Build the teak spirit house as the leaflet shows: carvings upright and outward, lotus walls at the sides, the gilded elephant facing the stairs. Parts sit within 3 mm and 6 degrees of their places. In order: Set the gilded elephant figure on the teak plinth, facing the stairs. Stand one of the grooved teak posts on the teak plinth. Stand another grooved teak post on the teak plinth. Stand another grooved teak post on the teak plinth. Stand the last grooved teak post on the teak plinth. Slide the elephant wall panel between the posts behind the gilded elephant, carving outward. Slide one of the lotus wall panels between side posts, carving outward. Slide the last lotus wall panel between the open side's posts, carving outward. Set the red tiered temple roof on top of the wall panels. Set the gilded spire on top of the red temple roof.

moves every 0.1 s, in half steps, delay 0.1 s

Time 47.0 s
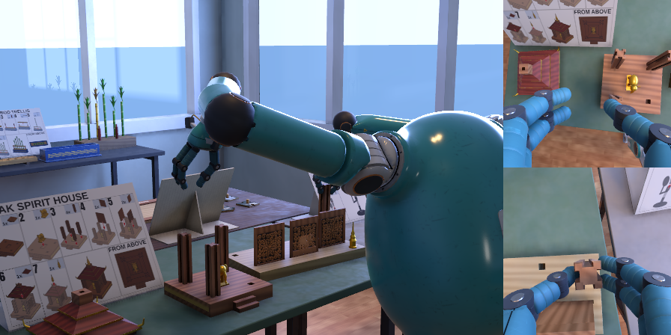C511 R557613758479593531583500555020t500483645i512520646m488520647e643570734 L464578624465592518574515566035t500527646i512474647m488474647e489534539

hold
R500494500
R499472501
R499446501
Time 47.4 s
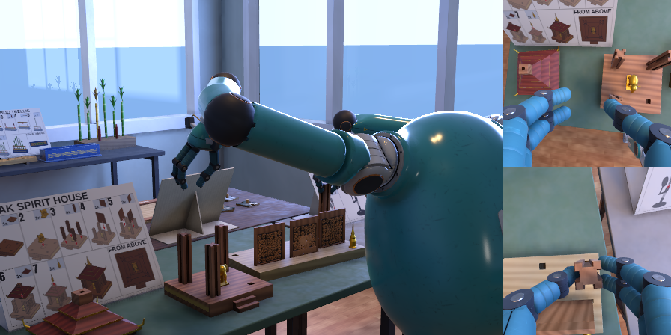C511 R557612758479593531583500555020t500483645i512520646m488520647e643570734 L464578624465592518574515566035t500527646i512474647m488474647e489534539

R497418497500498500500
R494404489500494500500
R480410466501484499500
R466428440501474499500
